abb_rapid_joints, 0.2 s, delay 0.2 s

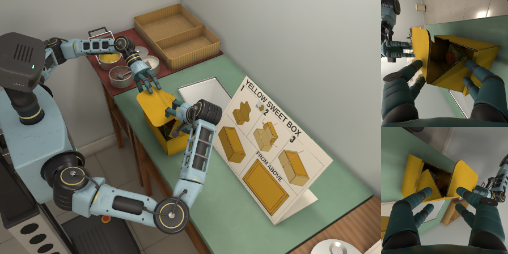R joints 74 49 -57 98 -64 81 115, 472 -94 184, -7 71 -71, -38 63 67, 44, tips 19 -30 131, 19 30 131, -19 30 131, -19 -30 131. L joints 60 61 -56 108 -56 59 124, 471 99 146, 7 -87 -50, 0 50 -87, 78, tips 19 46 131, 19 -48 131, -19 -45 131, -19 46 131. Torso joints 641. Base. Camera 96 -804 1065, 34 56 -76, 85 -52 0
T_ROB_R: MoveAbsJ [74.2,49.2,-56.9,98.3,-63.9,81.4,114.6], vmax, fine, tool0;
T_ROB_R: g_MoveTo 43.5;
T_ROB_R: Set_thumb [18.6,-30.1,131.2];
T_ROB_R: Set_index [18.6,29.6,131.2];
T_ROB_R: Set_middle [-18.6,29.7,130.6];
T_ROB_R: Set_ring [-18.6,-30.1,130.6];
T_ROB_L: MoveAbsJ [59.8,61.4,-56.2,107.5,-55.8,58.8,123.6], vmax, fine, tool0;
T_ROB_L: g_MoveTo 78.0;
T_ROB_L: Set_thumb [18.8,46.4,131.0];
T_ROB_L: Set_index [18.6,-47.8,131.2];
T_ROB_L: Set_middle [-18.6,-45.4,131.1];
T_ROB_L: Set_ring [-18.6,46.1,131.5];
Set_torso [641.3];
Set_base [0.0,0.0,0.0];

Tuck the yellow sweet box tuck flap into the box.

T_ROB_R: MoveAbsJ [87.0,33.7,-62.1,86.3,-70.7,99.3,98.0], vmax, fine, tool0;
T_ROB_R: Set_thumb [18.6,-30.0,130.7];
T_ROB_R: Set_index [18.6,30.0,131.2];
T_ROB_R: Set_middle [-18.6,30.1,130.7];
T_ROB_R: Set_ring [-18.6,-30.5,130.7];
T_ROB_L: MoveAbsJ [59.8,61.2,-56.2,107.2,-55.9,59.0,123.4], vmax, fine, tool0;
T_ROB_L: g_MoveTo 62.4;
T_ROB_L: Set_index [18.6,-43.3,131.2];
T_ROB_L: Set_middle [-18.6,-45.8,131.1];
T_ROB_L: Set_ring [-18.6,46.5,131.5];
